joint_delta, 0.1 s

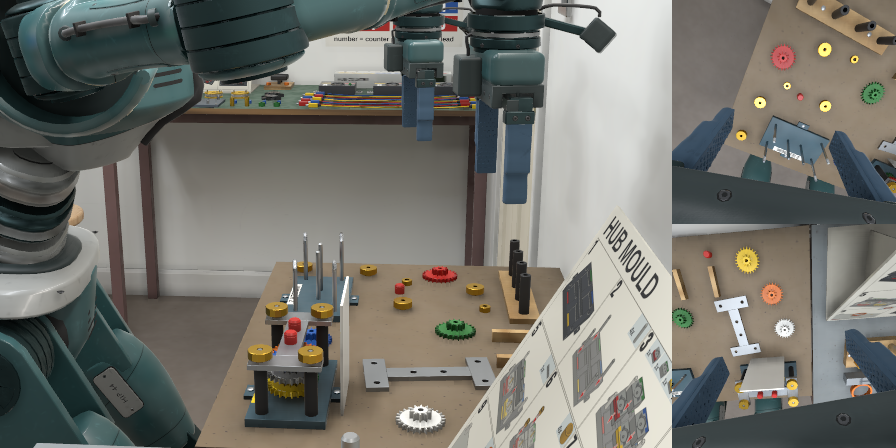R joints 104 57 -93 98 -81 98 -139, 465 -298 267, 0 0 -100, 0 -100 0, 110. L joints 98 38 -91 102 -83 93 -112, 452 144 233, 0 0 -100, 6 -100 0, 90. Torso joints 393. Base. Camera 248 -1188 485, 6 96 -28, 100 -7 -1

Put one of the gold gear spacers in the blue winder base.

L459500478524458459571460 B500500500
